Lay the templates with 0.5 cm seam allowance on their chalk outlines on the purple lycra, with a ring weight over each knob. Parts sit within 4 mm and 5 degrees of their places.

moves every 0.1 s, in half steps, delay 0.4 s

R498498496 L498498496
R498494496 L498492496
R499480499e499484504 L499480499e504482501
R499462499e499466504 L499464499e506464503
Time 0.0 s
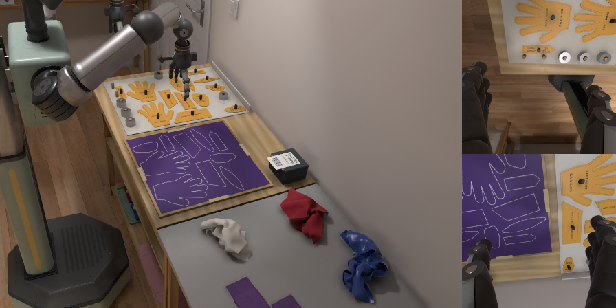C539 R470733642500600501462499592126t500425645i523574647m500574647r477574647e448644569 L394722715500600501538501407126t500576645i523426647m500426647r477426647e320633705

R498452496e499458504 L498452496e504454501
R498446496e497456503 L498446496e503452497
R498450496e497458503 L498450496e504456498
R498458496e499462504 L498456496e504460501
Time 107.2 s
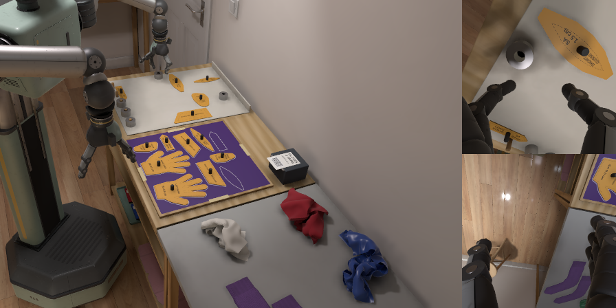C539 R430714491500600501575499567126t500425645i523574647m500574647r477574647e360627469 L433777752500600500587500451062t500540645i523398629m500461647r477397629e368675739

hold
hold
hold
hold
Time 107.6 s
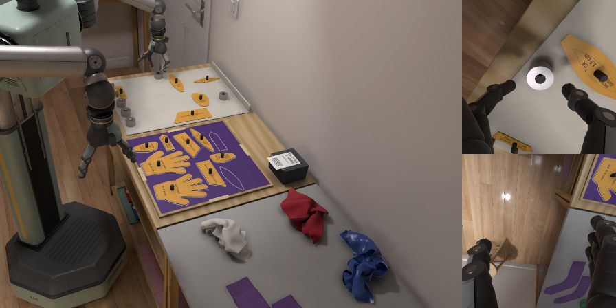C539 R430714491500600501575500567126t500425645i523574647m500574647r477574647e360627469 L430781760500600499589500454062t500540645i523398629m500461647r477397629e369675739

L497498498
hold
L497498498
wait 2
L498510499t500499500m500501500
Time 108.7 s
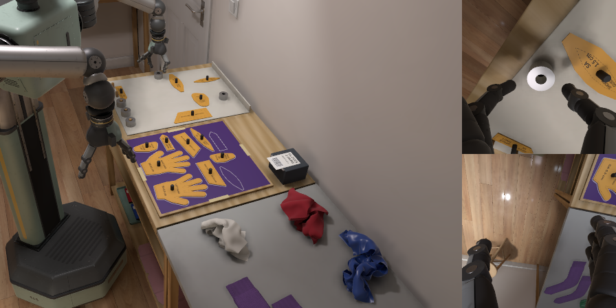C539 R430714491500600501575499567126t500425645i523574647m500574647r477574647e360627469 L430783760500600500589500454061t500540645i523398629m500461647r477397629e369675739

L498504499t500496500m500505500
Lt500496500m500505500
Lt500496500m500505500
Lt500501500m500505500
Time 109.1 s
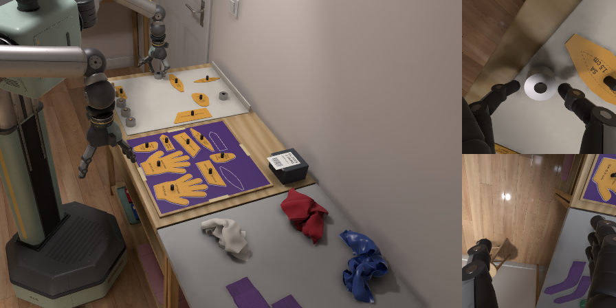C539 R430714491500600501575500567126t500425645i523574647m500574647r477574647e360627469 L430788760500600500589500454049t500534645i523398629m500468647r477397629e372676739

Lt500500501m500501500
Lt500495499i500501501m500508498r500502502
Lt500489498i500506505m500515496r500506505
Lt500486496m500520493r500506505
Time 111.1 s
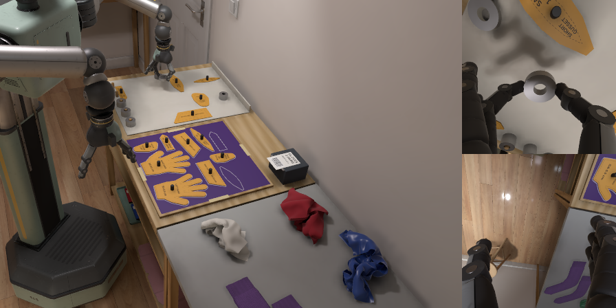C539 R430714491500600501575500566126t500425645i523574647m500574647r477574647e360627469 L442777728500600501588501453037t500529645i523416643m500475646r477415642e375676739

L537498381500502500500i500505502r500506503
L538498379500504500500
L538498379500504500500
L537498381e611494436
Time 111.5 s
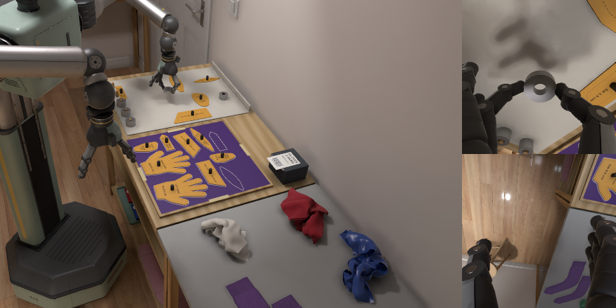C539 R430714491500600501575500567126t500425645i523574647m500574647r477574647e360627469 L451777701500600501587500451037t500529645i523418643m500475646r477418643e392674737

L538496379498504499500
L540496380498504499500
L535498380e597494405
L537498381500502500500
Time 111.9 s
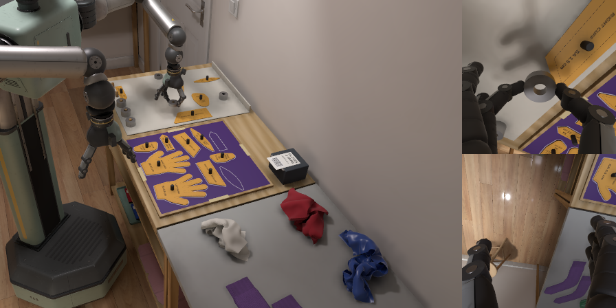C539 R430714491500600501575500567126t500425645i523574647m500574647r477574647e360627469 L460778675500600501586501449037t500529645i523422645m500475646r477422645e416674727

L539496382500504500500
L534498391
L530498402
L522498428
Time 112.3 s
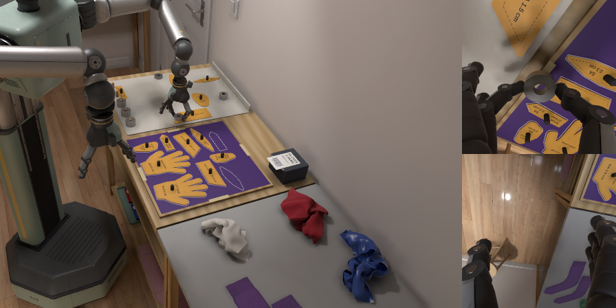C539 R430714491500600501575500567126t500425645i523574647m500574647r477574647e360627469 L469777648500600501585500447037t500529645i523422645m500475646r477423645e438673709

L514498451498502499500
L507498476
hold
hold
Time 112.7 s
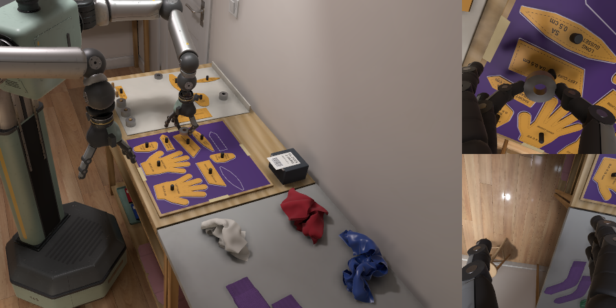C539 R430714491500600501575499567126t500425645i523574647m500574647r477574647e360627469 L477778625499600501584501446037t500529645i523422645m500475646r477423645e452673688

hold
hold
hold
hold
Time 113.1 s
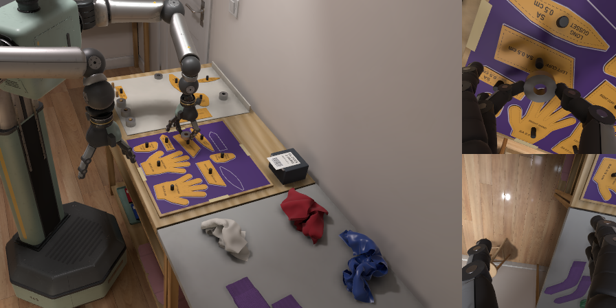C539 R430714491500600501575499567126t500425645i523574647m500574647r477574647e359627469 L478778620499600500584501445037t500529645i523422645m500475646r477423645e455674681

L498496503
hold
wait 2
L502502508
L507508516
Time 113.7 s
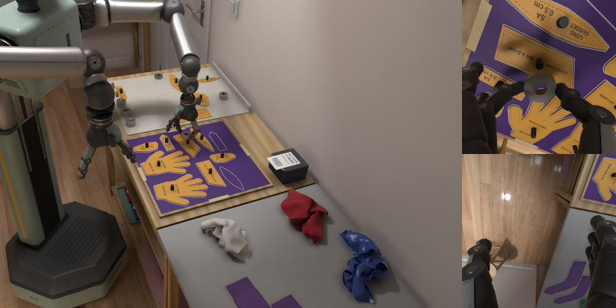C539 R430714491500600501575499567126t500425645i523574647m500574647r477574647e360627469 L478777620500600500584500445037t500529645i523422645m500475646r477423645e455674682

L508514518
L506520517
L505522512
L500524504
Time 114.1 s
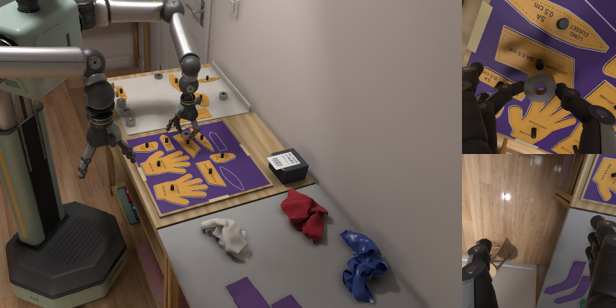C539 R430714491500600501575499567126t500425645i523574647m500574647r477574647e360627469 L479778621500600500584500445037t500529645i523422645m500475646r477423645e454674682

L497526501e504510489
L497524501e504508489
L499518502
L498512499
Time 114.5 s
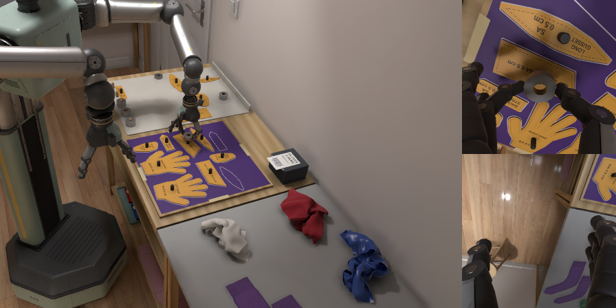C539 R430714491500600501575499567126t500425645i523574647m500574647r477574647e360627469 L481782624500600500584500445037t500529645i523422645m500475646r477423645e454676683

L497506501
hold
hold
hold
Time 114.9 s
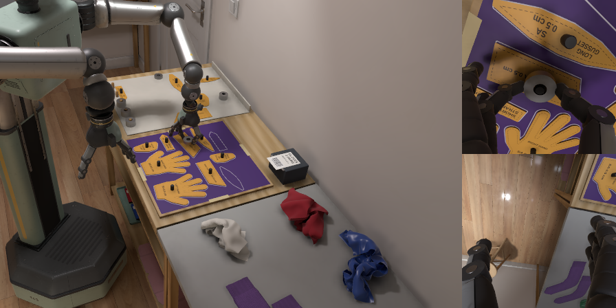C539 R430714491500600501575499567126t500425645i523574647m500574647r477574647e359627469 L481788625500600500584500445037t500529645i523422645m500475646r477423645e454678682

Lt500493499m500510498
Lt500501500m500501500
Lm500499500
hold
Lt500501500m500499500
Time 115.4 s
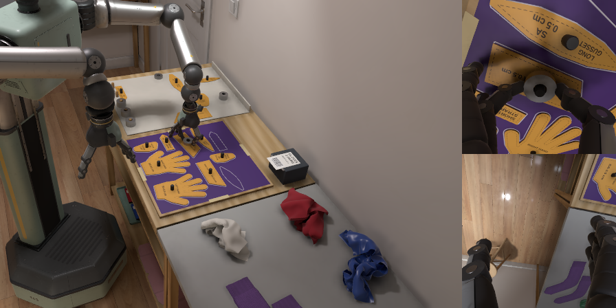C539 R430714491500600501575499567126t500425645i523574647m500574647r477574647e359627469 L481789625500600500584500445037t500530645i523422645m500475646r477423645e454679682

hold
Lt500504500m500496500
Lm500497500
Li500493497m500496500r500493496
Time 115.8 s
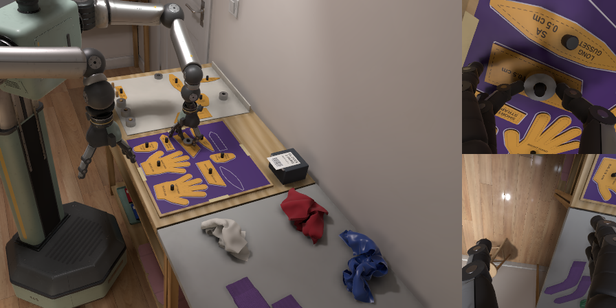C539 R430714491500600501575499567126t500425645i523574647m500574647r477574647e359627469 L481789625500600500584500445040t500531645i523422645m500473647r477423645e454679682

Lt500501500i500484491m500497500r500486492
Li500484490r500486492
Li500485490r500487492
Li500490493r500489493
Li500493495r500491493
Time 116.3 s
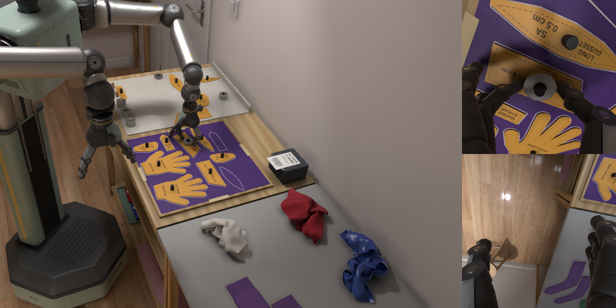C539 R430714491500600501575499567126t500425645i523574647m500574647r477574647e359627469 L481789625500600500584500445047t500534645i523421644m500470647r477421645e454679682

Li500496497r500494495
L497490501t500503500i500498498m500496500r500496497
L497474501t500506500m500493500
L495458509i500499499
